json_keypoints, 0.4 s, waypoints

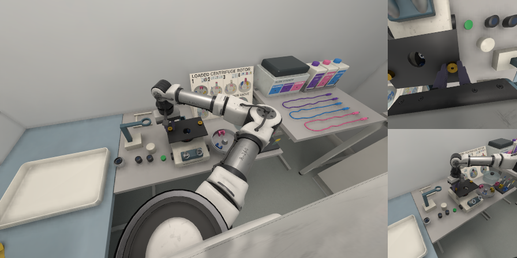R 700 -38 927, 0 1 -100, -5 100 1, 23. Base. Head -17 50. Camera 243 -23 1455, 61 -19 -77, -30 -95 0
{"arm": {"points": [699.9, -38.7, 1047.1, 700.9, -59.6, 927.0, 698.8, -16.6, 927.3]}, "base": [0.0, 0.0, 0.000], "head": [-0.302, 0.880]}

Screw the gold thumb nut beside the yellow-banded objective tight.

{"arm": {"points": [700.0, -38.9, 1047.3, 692.8, -45.2, 927.3, 707.1, -31.2, 927.3]}, "base": [0.1, -0.1, 0.000], "head": [-0.300, 0.880]}
